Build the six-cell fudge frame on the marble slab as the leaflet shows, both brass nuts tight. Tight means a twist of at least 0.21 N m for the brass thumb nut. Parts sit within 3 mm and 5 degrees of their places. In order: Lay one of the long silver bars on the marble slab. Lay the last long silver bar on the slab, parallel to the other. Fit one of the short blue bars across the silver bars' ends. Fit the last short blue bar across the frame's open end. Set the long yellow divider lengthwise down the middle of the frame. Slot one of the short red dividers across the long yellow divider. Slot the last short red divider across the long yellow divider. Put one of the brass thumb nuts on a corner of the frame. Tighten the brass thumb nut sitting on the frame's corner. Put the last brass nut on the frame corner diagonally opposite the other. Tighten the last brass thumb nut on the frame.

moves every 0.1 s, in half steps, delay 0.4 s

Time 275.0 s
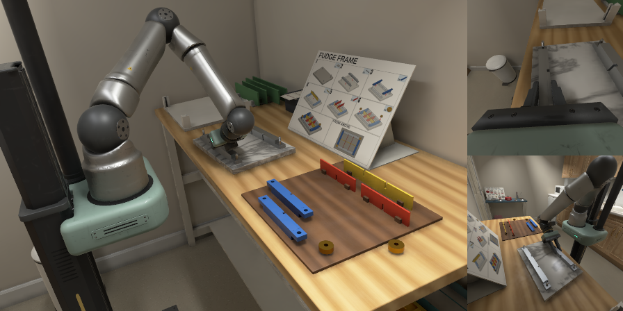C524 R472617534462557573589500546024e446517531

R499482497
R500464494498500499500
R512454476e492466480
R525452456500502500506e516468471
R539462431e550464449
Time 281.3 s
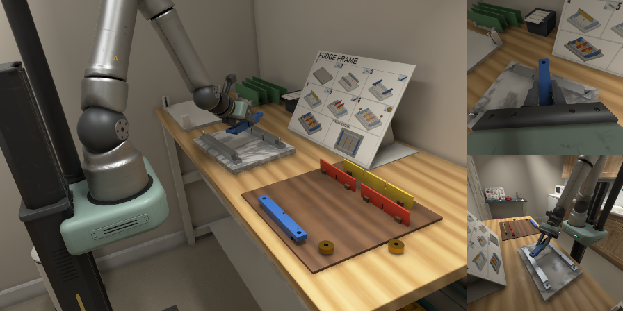C524 R500601542551560562579496439024e434483500

R485498527501512498500e404544551
R478500537500516500500e380560552
R468502548498520499500e359578547
R461502557499524497500e362580529
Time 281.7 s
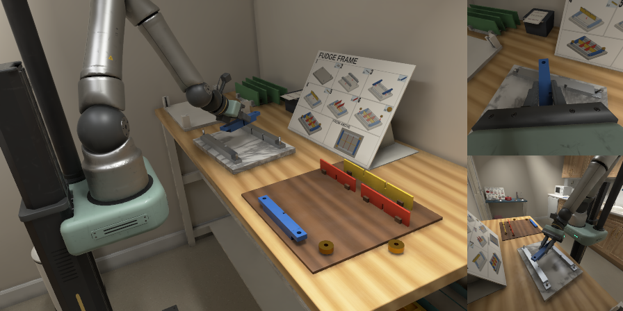C524 R497602548555561558574497433024e420488511

R457506560501526498500e382576514
R455512561500528500500e406566505
R460520552498524499500e437554505
R471526537500516500500e464542507
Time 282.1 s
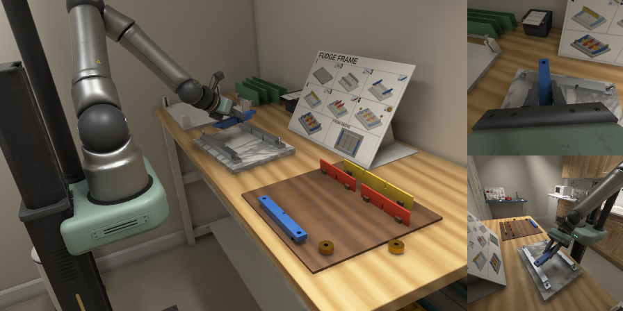C524 R493602557561561550566496425024e394501523

R485526520500508500500e480536510
R493520508e491524510
R497514501e496514507
R501508498e499510504
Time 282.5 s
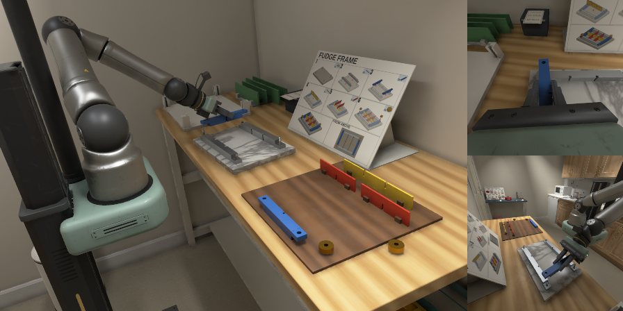C524 R484605570571560537549495413024e373515525

Re499506502
hold
hold
hold
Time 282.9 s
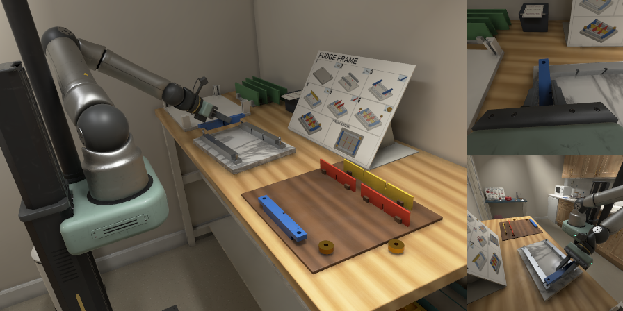C524 R482609573572560534546495411024e370521528

R500502500
R500504500
R500506500e497512503
R500508500e494516504
R500510500e496516505
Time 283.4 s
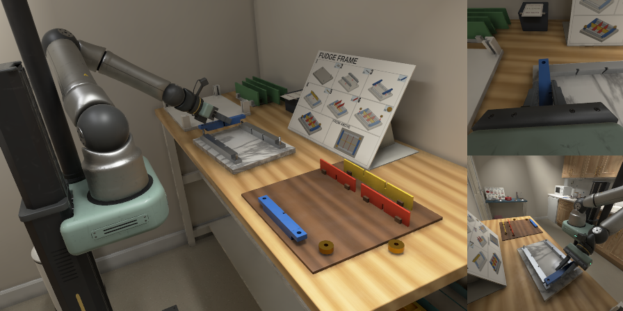C524 R482610572572560534546495411024e370522528

R500510500e496514505
R500510500e501510504
R497510501502500501500e499510504
R500510500e496514505
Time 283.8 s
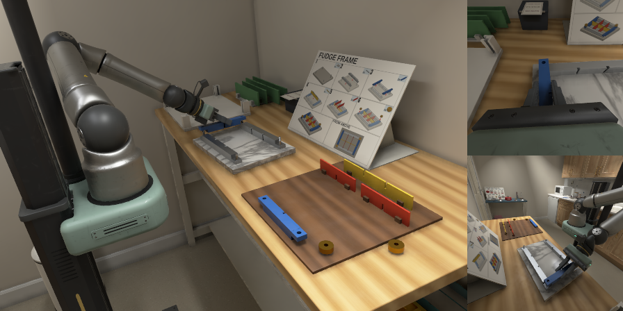C524 R482611572572560534546495411024e369524529

R498510499e497512503
Re499508502
hold
R499498502
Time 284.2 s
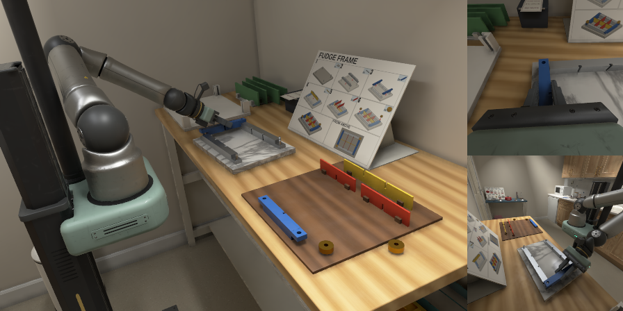C524 R482614573572560534546495411024e368527530

hold
hold
hold
hold
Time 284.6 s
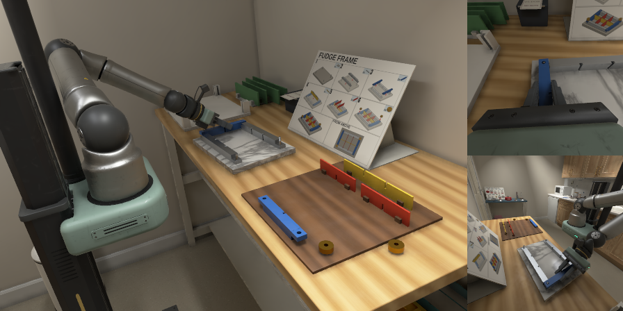C524 R482615572572560534546495411024e368529530

Re508492501
R499498502502500501500
R499492502504500501500
R500486500
R500480500500500500500
R500478500496500499500
R501480498494500500500
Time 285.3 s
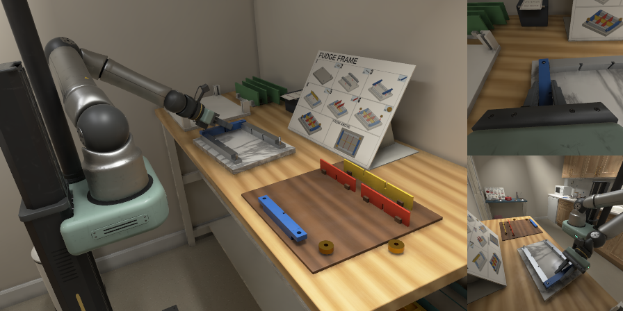C524 R482615572572560535546496411024e369528530

R500482500496500501500
R500488500497502501500e502490494
R500494500e499498497
R501496498498500499500e501498498
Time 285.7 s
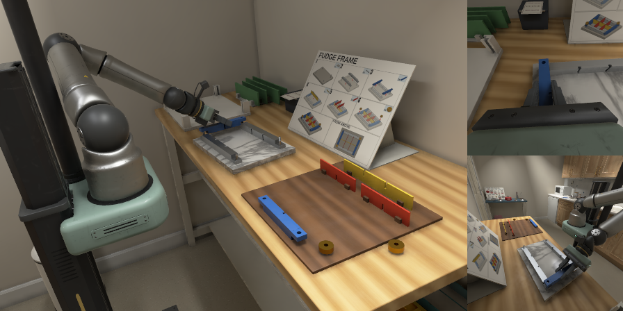C524 R482612573572560535546496411024e369524529

Re501498498
hold
hold
hold
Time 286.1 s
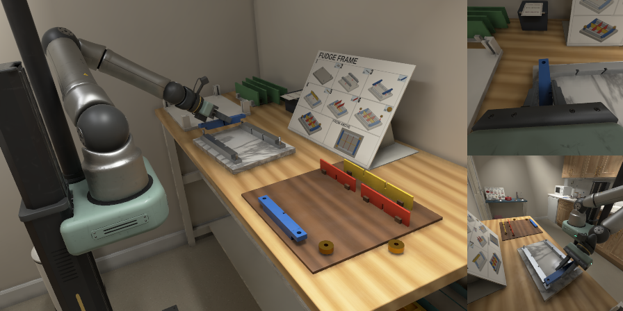C524 R482609573572562533546494411024e370521528

Re504494499
hold
R500502500e506496500
R498506499503500499500e499506502
R500508500504500499500e490516505
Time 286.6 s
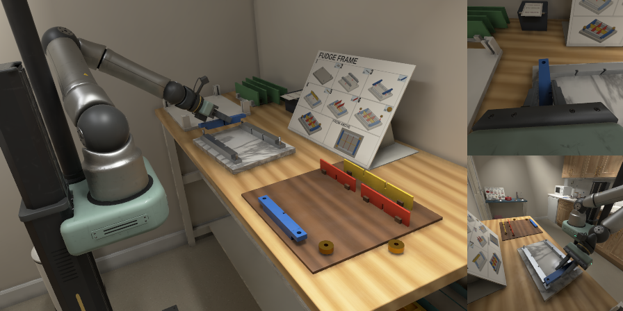C524 R482609572572562532546493411024e371520527

R498508499
R500510500
R500510500
R500510500
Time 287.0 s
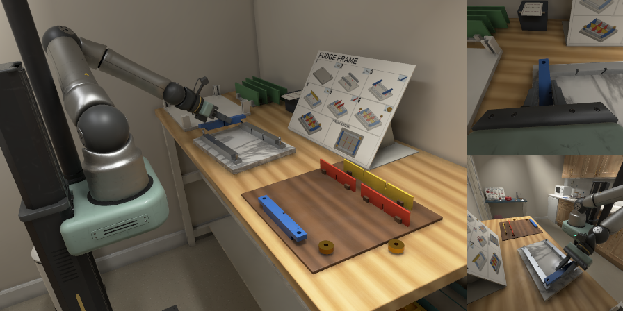C524 R482610572572561533546494411024e371521528

R498510499
R497510501
R499510502
R500510500503500499500
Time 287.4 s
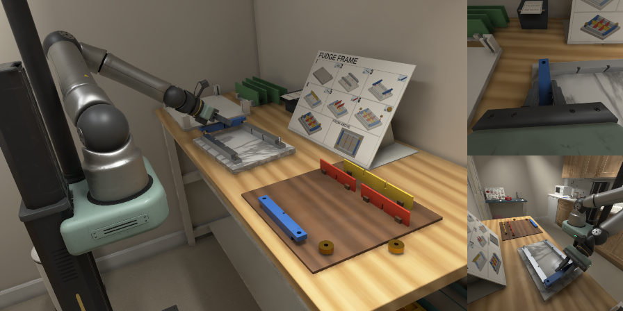C524 R482612572572561534546495411024e370524529

R498508499
hold
hold
hold
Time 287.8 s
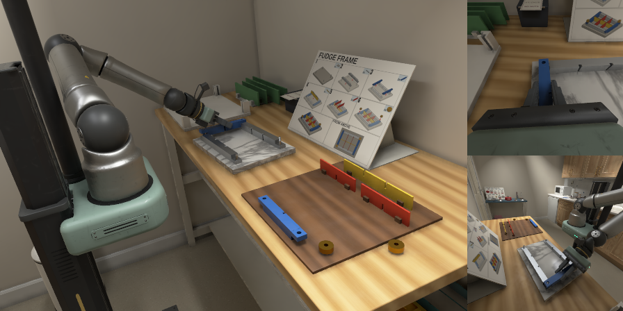C524 R482614572572561534546495411024e369526530

R499498502
hold
R499500502502500501500
R499502502504500501500
R499504502
R499504502
hold
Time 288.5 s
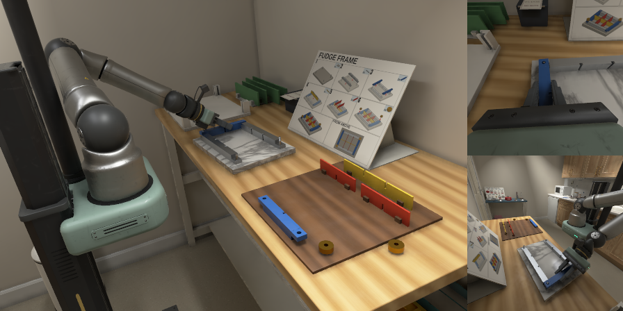C524 R482615572572560534546495411024e368529530

hold
R498494499
R500488500498500499500
R500480500496500499500
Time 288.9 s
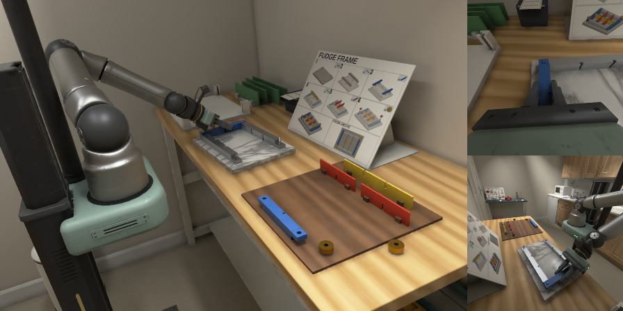C524 R482616572572560535546497411024e368530531

R500476500494500500500
R499476497494500500500
R501480498496502501500
R500486500496500501500e506484494
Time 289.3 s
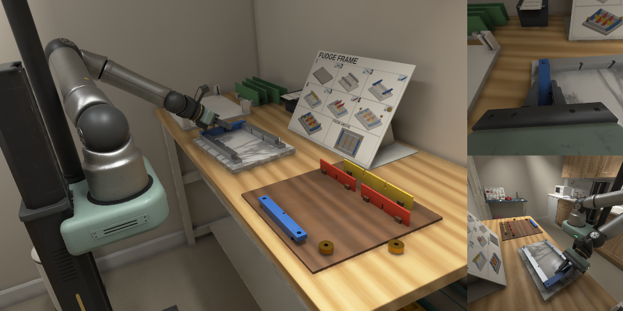C524 R482615572572560535546496411024e369527530

R500490500
R500494500498500499500
hold
hold
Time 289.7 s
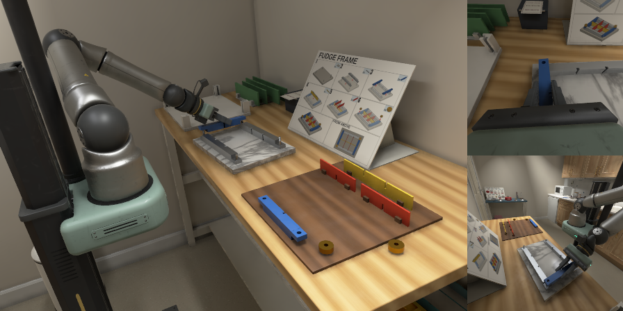C524 R482610572572562532546492411024e371521528

hold
hold
hold
Re507492498
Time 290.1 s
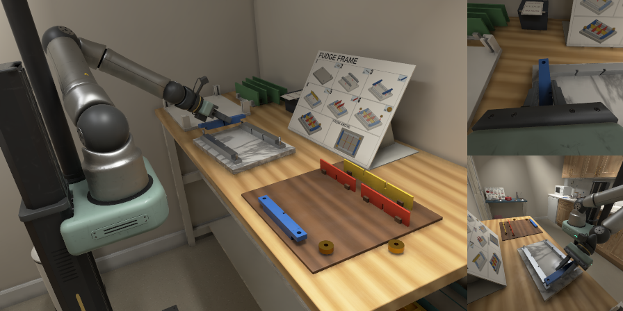C524 R482609572572562531546491412024e371520527

R499500497502500501500
R501504498506500500500
R500508500508500501500
R500510500
R500510500
R498510499
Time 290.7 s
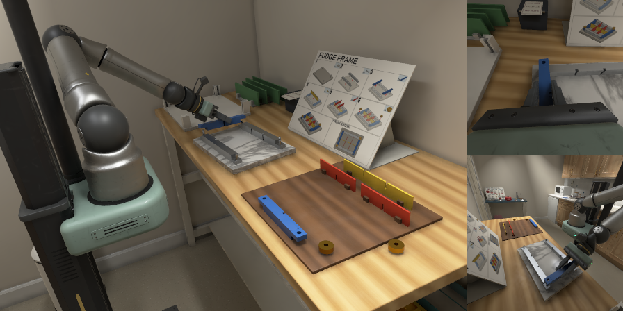C524 R482610572572561533546493411024e371521528

R497510501
R500510500
R500510500
R500510500
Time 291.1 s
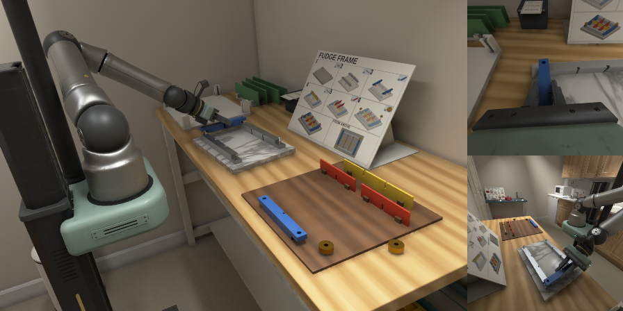C524 R482612572572561534546495411024e370524529

R498508499503500499500
hold
R500500500
hold
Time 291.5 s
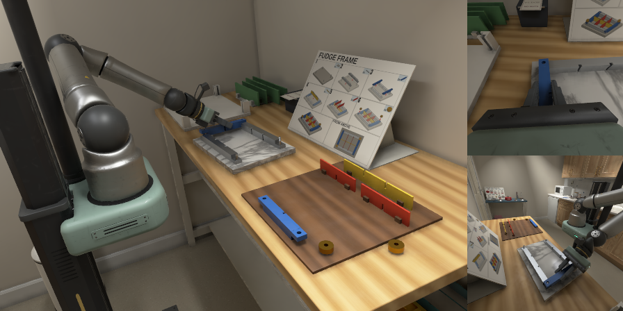C524 R482614572572561534546495411024e370526530

hold
hold
hold
hold
